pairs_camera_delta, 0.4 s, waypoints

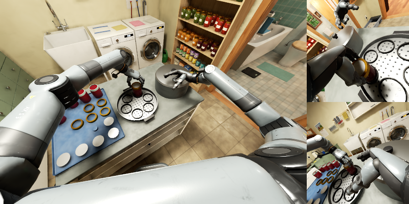R 103 -130 642, -86 48 17, -32 -77 56, 96, tips 17 -13 122, 29 102 125, 6 107 124, -13 40 67. L -126 -123 744, -1 59 81, -99 10 -8, 65, tips 17 -7 123, 27 -89 125, 6 -89 125, -14 -43 56. Camera 643, 0 -59 -81

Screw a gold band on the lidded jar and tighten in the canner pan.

R: position x=+0 y=+0 z=+0 thumb thumb_x=+0 thumb_y=+0 thumb_z=+0 index index_x=+0 index_y=+4 index_z=-2 middle middle_x=+0 middle_y=+1 middle_z=+0 ring ring_x=+0 ring_y=+1 ring_z=-1 | L: position x=+0 y=+1 z=+0 rotation rx=+0.0 ry=+0.1 rz=+0.0 grip=+3 thumb thumb_x=+0 thumb_y=+1 thumb_z=+0 index index_x=+0 index_y=-2 index_z=+0 middle middle_x=+0 middle_y=-2 middle_z=+0 ring ring_x=+0 ring_y=+0 ring_z=+0
